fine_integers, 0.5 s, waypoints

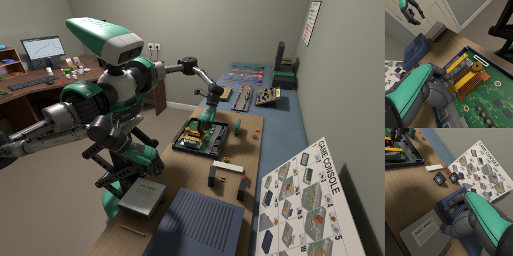R 398 -324 163, 0 0 -100, 91 42 0, 32, tips 15 23 125, 23 71 126, 6 70 126, -10 40 66, -22 39 60. L 469 90 78, 0 0 -100, 16 99 0, 17, tips 15 -32 124, 24 -64 125, 6 -64 125, -10 -43 56, -22 -42 51. Base. Camera 698 -702 644, -29 78 -55, 94 34 -1
39823,-32419,16302,16967,26404,27,3207,1523,2330,12458,2334,7065,12586,578,7009,12554,-986,4012,6641,-2162,3877,5964,46917,9023,7772,2498,31297,9,1710,1529,-3180,12368,2399,-6414,12506,626,-6365,12494,-990,-4311,5581,-2196,-4187,5098,0,0,0

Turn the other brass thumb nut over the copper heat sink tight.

39787,-32377,16319,16965,26408,27,3169,1540,2337,12459,2330,7060,12587,575,7015,12551,-989,4001,6592,-2141,3871,5966,46815,9107,7730,-5987,30786,44,2473,1523,-2787,12390,2428,-6907,12527,621,-6821,12528,-1003,-4250,5596,-2143,-4148,5098,2,3,2
